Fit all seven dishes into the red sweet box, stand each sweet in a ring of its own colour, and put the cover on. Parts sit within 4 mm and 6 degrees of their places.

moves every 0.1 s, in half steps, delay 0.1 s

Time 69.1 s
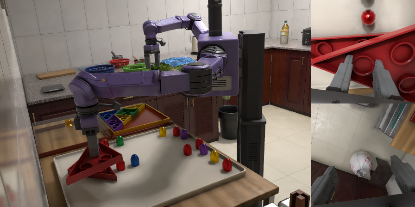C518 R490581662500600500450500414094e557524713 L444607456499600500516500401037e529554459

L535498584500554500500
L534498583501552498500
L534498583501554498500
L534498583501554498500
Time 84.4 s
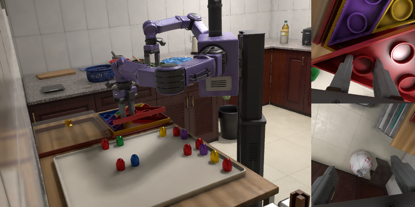C518 R490582662500600500450500414094e557524713 L462612541500600500571500570037e508556470

Re498500499 L503518510e493514505
hold
hold
hold
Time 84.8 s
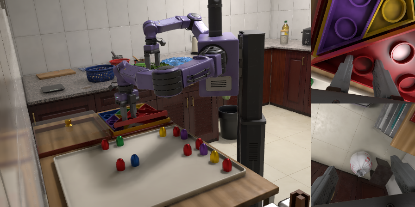C518 R490582662500600500450500414094e557524713 L462616544500600500575500566037e506558472

hold
L500500500
L501504498
L501508498
L501510498
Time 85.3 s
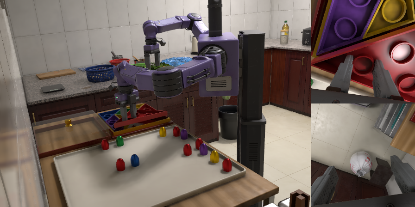C518 R490581662500600500450500414094e557524713 L462616544500600500575500566037e506558472

L501512498
L500512500
L500512500
L500512500
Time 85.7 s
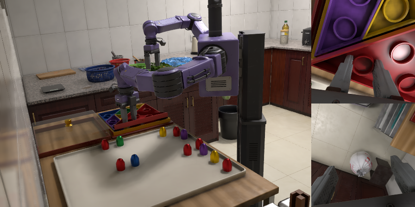C518 R490581662500600500450500414094e557524713 L463618543500600500575500566037e506559472

L500512500
L502512501
L502512501
L500512500
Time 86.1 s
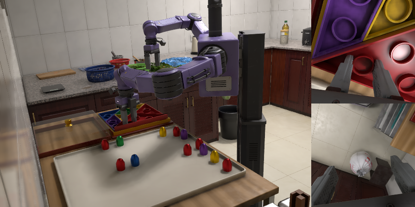C518 R490581662500600500450500414094e557524713 L463620543500600500575500566037e506559472

L500512500
L500512500
L501512498
hold
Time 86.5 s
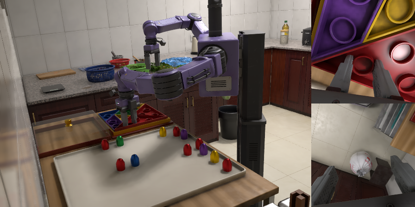C518 R490581662500600500450500414094e557524713 L463623543500600500575500566037e506560472

hold
L502502501
hold
hold
L500498500
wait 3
L500500500500500500510
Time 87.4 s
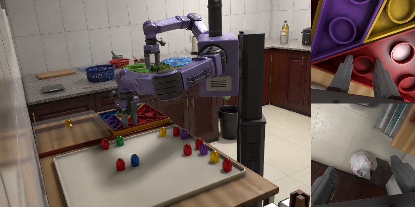C518 R490582662500600500450500414094e557524713 L463624543500600500575500566037e506560472

L500500500500500500508
hold
hold
hold
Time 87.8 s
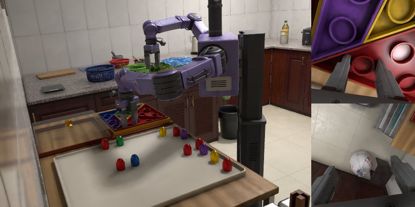C518 R490581662500600500450500414094e557524713 L462624543500600500575500566045e506560472

L500494500
L502484501
L501468498
L501456493500498500500
L496450476500492500500
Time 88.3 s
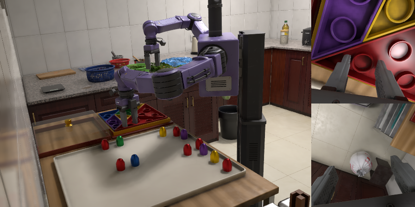C518 R490582662500600500450500414094e557524713 L463621543500600500575500566045e506559472

L492454455501482498500
L485466429501472498500
L482480407501464498500
L479492391500458500500
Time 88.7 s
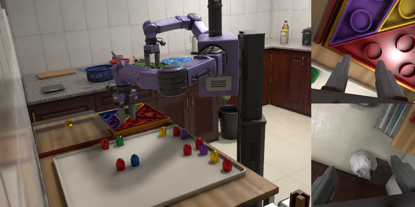C518 R490582662500600500450500414094e557524713 L461614536500600500568500573045e510557469

L477498385500454500497
L478500386500456500500
L480500393498458499500
L482502410498464499500
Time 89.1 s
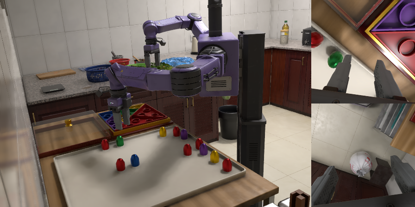C518 R490581662500600500450500414094e557524713 L458613518500600501548499588042e520556463

L487504429498472499500
L490506451499480502500
L495506471
L497504485499494502500
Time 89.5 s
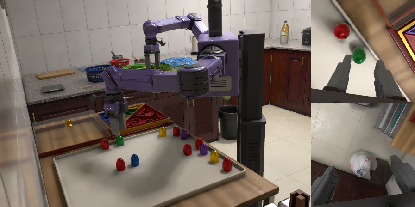C518 R490581662500600500450500414094e557524713 L456614507500600501534499594042e526556460

hold
hold
hold
L500506500
L500512500
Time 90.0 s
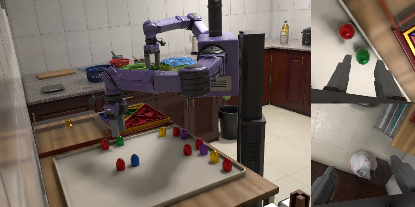C518 R490581662500600500450500414094e557524713 L456615505500600500533500595042e526556460

L500522500
L500530500
L500532500
L500530500
